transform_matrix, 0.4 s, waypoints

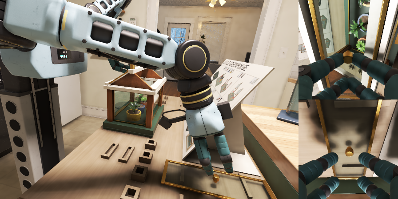R 683 -286 78, 42 -1 -91, 2 100 0, 25, tips 19 -20 131, 19 21 131, -19 21 131, -19 -21 131. L 371 15 218, 58 25 -77, -80 2 -60, 6, tips 19 11 130, 19 -12 131, -19 -5 130, -19 5 130. Base. Camera 591 -596 295, -19 93 -30, 97 22 7
right matrix: -0.907 0.018 0.421 0.683 0.017 1.000 -0.008 -0.286 -0.421 0.000 -0.907 0.078; gripper: 0.025; thumb: 0.019 -0.020 0.131; index: 0.019 0.021 0.131; middle: -0.019 0.021 0.131; ring: -0.019 -0.021 0.131
left matrix: 0.131 -0.801 0.584 0.371 -0.968 0.024 0.251 0.015 -0.215 -0.598 -0.772 0.218; gripper: 0.006; thumb: 0.019 0.011 0.130; index: 0.019 -0.012 0.131; middle: -0.019 -0.005 0.130; ring: -0.019 0.005 0.130
base: 0.000 0.000 0.000

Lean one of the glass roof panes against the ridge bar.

right matrix: -0.907 0.018 0.421 0.683 0.016 1.000 -0.008 -0.286 -0.421 0.000 -0.907 0.078
left matrix: 0.132 -0.802 0.583 0.371 -0.968 0.023 0.250 0.014 -0.213 -0.597 -0.773 0.214; gripper: 0.000; thumb: 0.019 -0.013 0.116; index: 0.019 0.025 0.105; middle: -0.019 0.027 0.105; ring: -0.019 -0.027 0.105
